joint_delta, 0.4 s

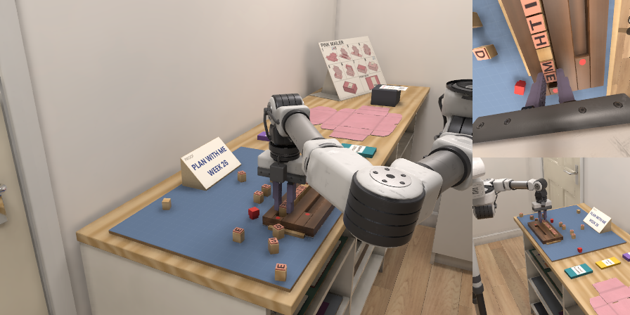R joints -77 90 82 130 85 96 39, 595 76 48, 0 -1 -100, -100 3 0, 19. Torso joints 586. Base. Camera 286 883 498, 44 -82 -36, -89 -46 -2

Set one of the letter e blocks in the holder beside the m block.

R500500500500500500500512 B500500500
